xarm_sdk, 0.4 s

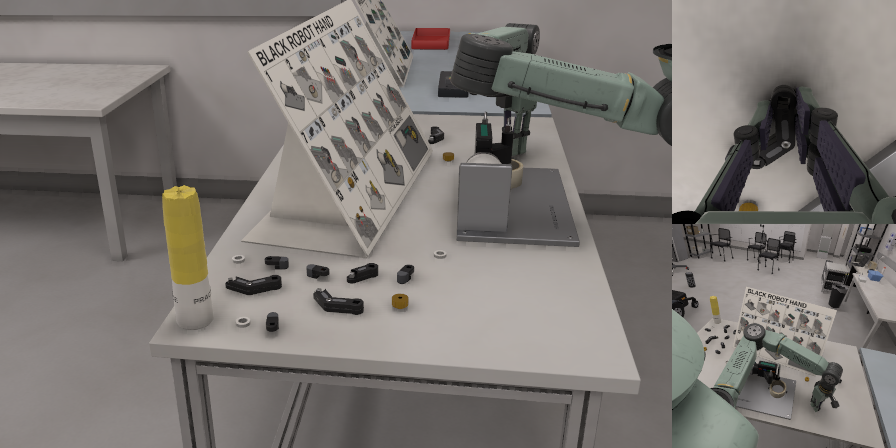R 600 -241 22, 0 0 -100, -87 50 0, 21. Base. Camera 102 1392 609, 47 -77 -43, -86 -51 -2
arm.set_servo_cartesian([599.6, -241.3, 22.2, 179.9, -0.3, -120.0])
arm.set_gripper_position(148)
base.move(0.0, 0.0, 0.0)

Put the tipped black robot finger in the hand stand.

arm.set_servo_cartesian([599.6, -241.3, 30.2, 179.9, -0.3, -120.0])
arm.set_gripper_position(3)
